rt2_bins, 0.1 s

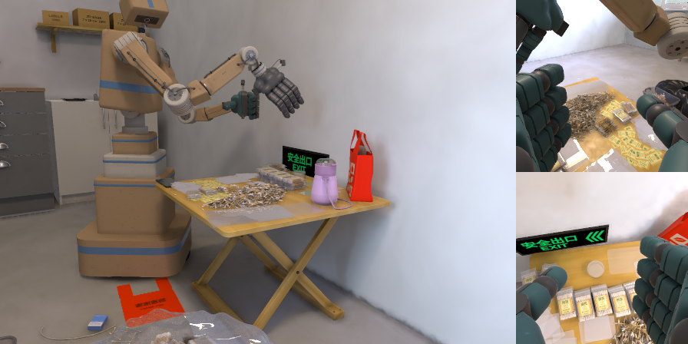R 737 -281 829, 62 25 -74, 37 -93 1, 88, tips 0 -58 180, 43 55 184, 14 55 184, -14 55 184, -43 55 184. L 534 -144 814, -8 -99 -9, -100 8 0, 87, tips 0 58 181, 43 -55 184, 14 -55 184, -14 -55 184, -43 -55 184. Camera 591 -1979 883, 2 98 -20, 100 -1 1

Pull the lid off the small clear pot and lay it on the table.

0 128 128 121 128 128 128 112 128 128 128 128 128 128 128 128 128 128 128 128 128 128 128 128 128 121 128 128 128 111 128 128 128 128 128 128 128 128 128 128 128 128 128 128 128
